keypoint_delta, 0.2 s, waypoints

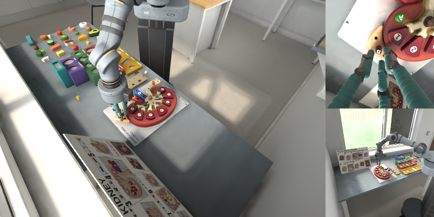R -156 607 416, 0 100 1, 81 -1 59, 27. Base. Camera 653, 3 80 60, 100 -4 0

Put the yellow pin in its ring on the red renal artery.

R499488500
